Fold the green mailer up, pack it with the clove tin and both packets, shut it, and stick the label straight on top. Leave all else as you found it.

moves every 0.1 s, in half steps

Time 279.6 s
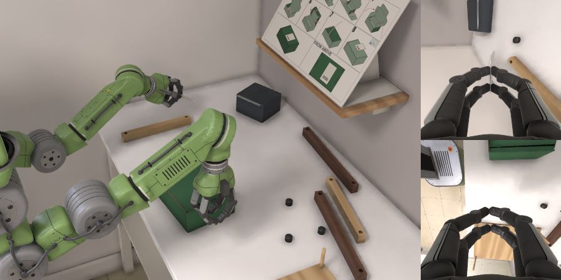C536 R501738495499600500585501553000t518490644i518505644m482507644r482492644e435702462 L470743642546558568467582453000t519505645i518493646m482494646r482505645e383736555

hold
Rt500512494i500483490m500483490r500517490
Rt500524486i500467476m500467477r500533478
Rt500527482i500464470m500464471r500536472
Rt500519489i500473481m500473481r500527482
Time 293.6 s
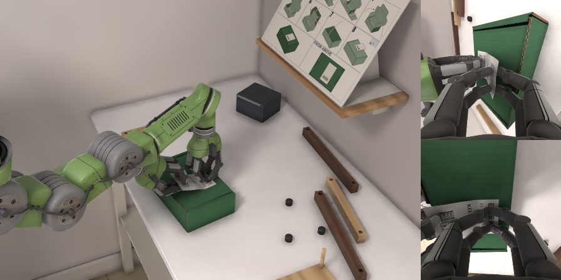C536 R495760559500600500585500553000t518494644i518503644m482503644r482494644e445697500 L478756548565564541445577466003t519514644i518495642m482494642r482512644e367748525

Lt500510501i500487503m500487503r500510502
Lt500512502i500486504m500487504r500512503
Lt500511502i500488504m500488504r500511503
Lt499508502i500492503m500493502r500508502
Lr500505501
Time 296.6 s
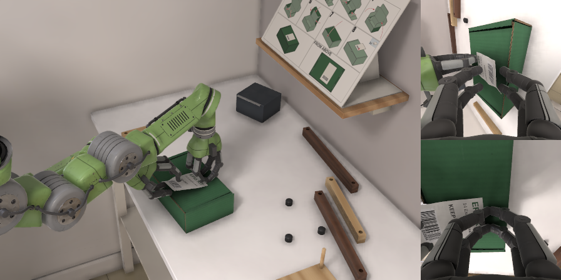C536 R495760559500600501585500553000t518495644i518503645m482503644r482494644e445698500 L471754544563567539443574465029t518522647i518477647m482478647r482522646e363748524

hold
Lr500500501
Lt500495500i500505500m500505500r500501501
L499502498t500494500i500506500r500501500
L498502496500498500500t500494500m500505500
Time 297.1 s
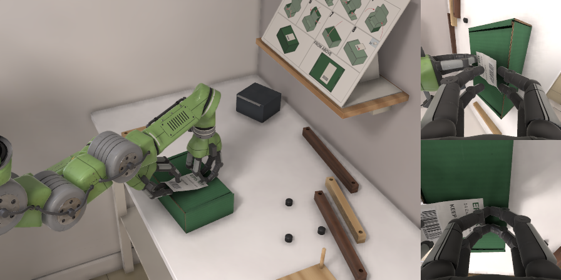C536 R495760559500600500585500553000t518494644i518503645m482503644r482494644e445698500 L471754544563567539443574465021t518518647i518481647m482481647r482522647e363748524

L498504496t500494500i500506500m500505500
Lt500494500i500506500m500505500
L497504499t500494500i500506500m500505500
L496504497500498500500t500494500i500506500m500506500
L496504497t500494500i500506500m500506500
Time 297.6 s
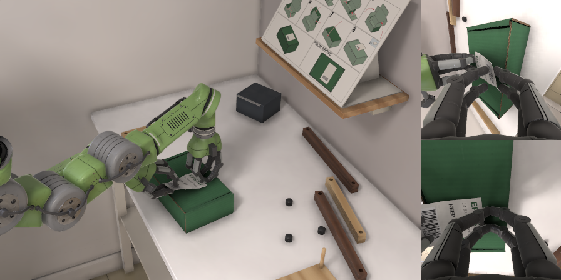C536 R495760559500600500585500553000t518495644i518503645m482503644r482494644e445698500 L471755543562567540444574464004t518509647i518489647m482488647r482523646e363748524

L497504499500498500500t500494500i500506500m500506500
L497504499i500506499m500506499
Lt500497499i500504498m500503499r500498500
Lt500495497i500509496m500506497r500493498
L499500498
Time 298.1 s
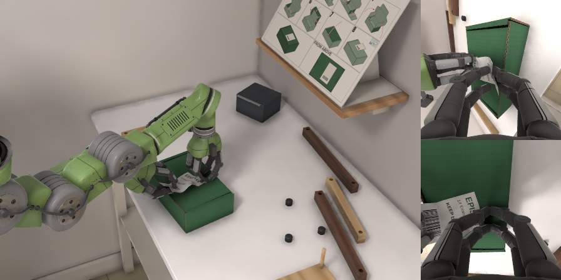C536 R495760559500600500585500553000t518494644i518503645m482503644r482494644e445698500 L470756543562567540444574464000t518505647i518492647m482496645r482519646e362748524

Lt500494497i500510496m500505498r500494499
Lr500498500
R498504496 L500496500t500495498i500507497m500500501r500502501
R500492496 L499492498503500496500m500499501r500503501
R504476491 L500484500506504490500
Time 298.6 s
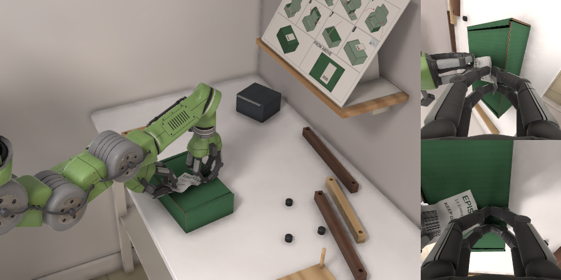C536 R496760559500600500585500553000t518494645i518503645m482503644r482494644e445697500 L470755543563566541445576465000t518505647i518492647m482498645r482518646e362748524

R515454476500502500500i500461469 L504474503512508480500
R522446461 L507466505514512475500
R530450446 L511466508515514476500
R536462436 L518466513512514480500
R541472428 L523472517509512484500
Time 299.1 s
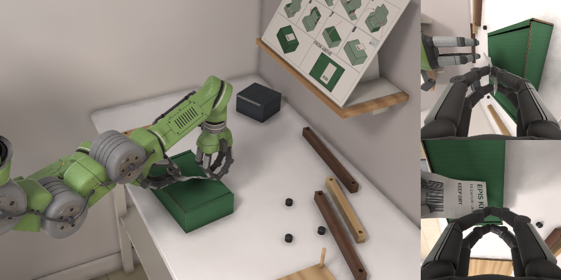C536 R503748547500600500585500552000t518494645i518503645m482503644r482494644e448693494 L474747546578548539457588479000t518505647i518492647m482498645r482518646e356751525

R535480438 L522478516505510488500
R518488466t500524485i500466475m500466475r500535476 L513488507
R503496489t500517490i500474483m500474483r500527483 L503494501501502497500
Rt500511494i500482490m500483490r500518490
Rt500504498i500492496m500493496r500508496
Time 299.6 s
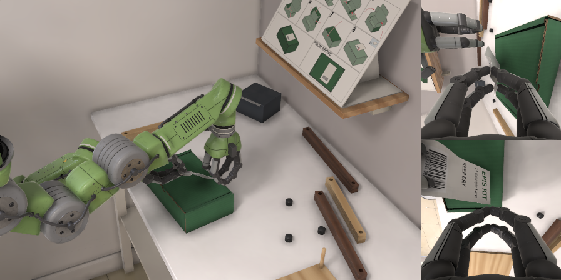C536 R507746541500600500585500552000t518493645i518504645m482504645r482494645e450692490 L477744548582544537460590482000t518505647i518492647m482498645r482518646e356751525

Rt500498500i500501500m500501500r500500499
Rt500498500r500500499
L498500496
Rt500503498i500496498m500495497r500505498
Rt500515492i500479487m500479487r500522488
Rt500525483i500466473m500466473r500535474
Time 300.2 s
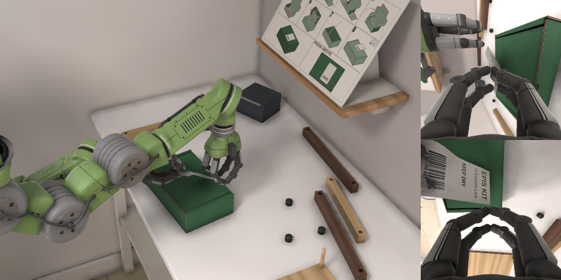C536 R507746541500600500585500552000t518493644i518503644m482505644r482494644e450692490 L477744547582544537460590482000t518505647i518492647m482498645r482518646e356751525

Rt500523485i500469476m500468476r500532476
Rt500515491i500478485m500477485r500523485
Rt500508495i500487492m500486492r500514492
Rt500501499i500496499m500496498r500504498
Rt500496501i500504502m500504501r500497501
Rt500496501i500504502r500497501
hold
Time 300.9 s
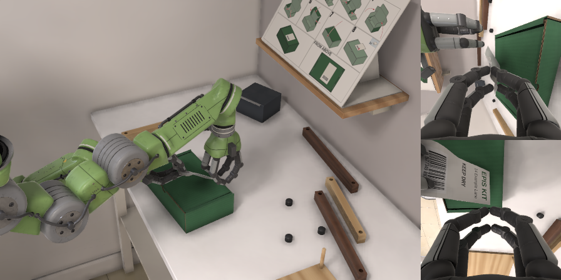C536 R507746541500600500585500552001t518489644i518506645m482508644r482492644e450692490 L477744547582544537460590482000t518505647i518492647m482498645r482518646e356751525

Rt500507497i500490495m500489495r500510495 Lt500496499r500499500
Rt500521489i500473482m500472483r500527483
Rt500529482i500462470m500462471r500537471
Rt500522487i500470478m500470478r500530479
Rt500514492i500479487m500479487r500522487
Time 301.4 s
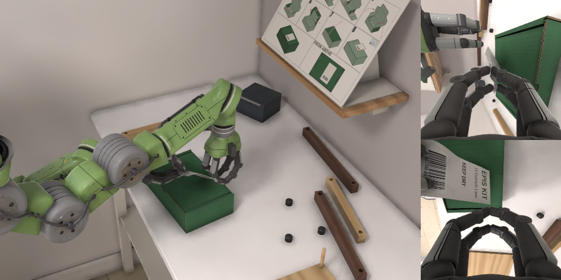C536 R507746541500600500585500552000t518493643i518503643m482504643r482494643e450692490 L477744547582544537460590482000t518505647i518492647m482498645r482517646e356751525

Rt500507496i500487493m500488493r500513493
Rt500500499i500497499m500498499r500503499
Rt500496501i500504502m500504502r500496502
Rt500496501m500504502r500496502
Rm500503501
Rt500511496i500485492m500485492r500515492
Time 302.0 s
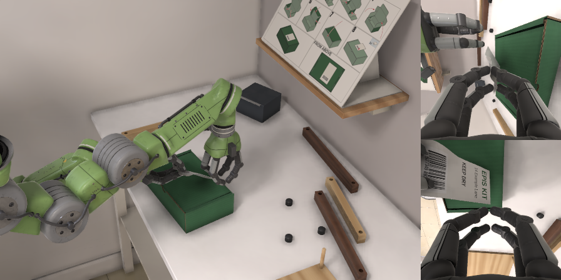C536 R507746541500600500585500552002t518489644i518506645m482508644r482491645e450692490 L477744547582544537460590482000t518505647i518492647m482498645r482517646e356751525

Rt500524487i500469478m500468478r500532478
Rt500528482i500464471m500463471r500537471
Rt500524484i500468474m500467474r500533475
Rt500517489i500475482m500475483r500525483
Rt500510494i500483490m500484490r500517490
Rt500503498i500493496m500493496r500508496
Rt500497501i500502501m500502501r500498501
Rt500495501i500506502m500505502r500495502
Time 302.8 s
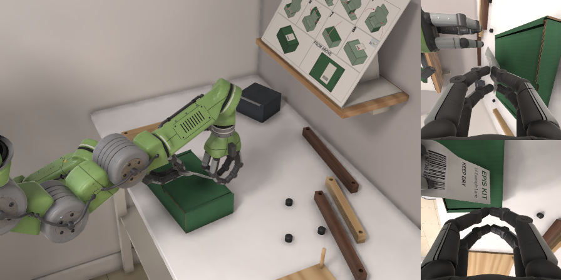C536 R507746541500600500585500552000t518491643i518504643m482506643r482492643e450692490 L477744547582544537460590482000t518505647i518492647m482498645r482517646e356751525

Rt500496501i500505502r500496502
Rt500503499i500497499m500497499r500503499
Rt500517492i500477487m500478487r500522487
Rt500528484i500463473m500464473r500537473
Rt500524485i500467474m500467475r500533475
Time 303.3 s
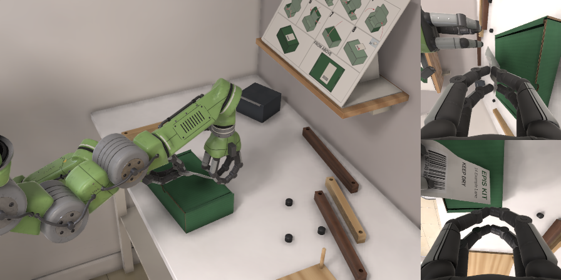C536 R507746541500600500585500552000t518494642i518503643m482504641r482494642e450692490 L477744547582544537460590482000t518505647i518492647m482498645r482517646e356751525

Rt500517490i500475483m500476484r500525484
Rt500510494i500484490m500484491r500516491
Rt500503498i500493496m500493497r500507497
Rt500496502i500503502m500503502r500497502
Rt500495502i500505503m500505503r500495503
Rm500504502r500496502
Rt500503499i500496498m500495498r500505498
Rt500517492i500477486m500477487r500524487
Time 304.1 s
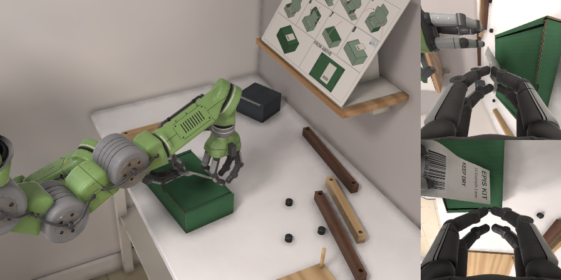C536 R507746541500600500585500552002t518489644i518507645m482508644r482491644e450692490 L477744547582544537460590482000t518505647i518492647m482498645r482517646e356751525

Rt500528483i500463471m500463473r500537473
Ri500467474r500534475
Rt500517490i500475483m500475483r500526483
Rt500510494i500483490m500483490r500517490
Rt500503498i500493496m500493496r500508496
Rt500496501i500503502m500502501r500498501
Rt500495502i500505503m500504502r500496502
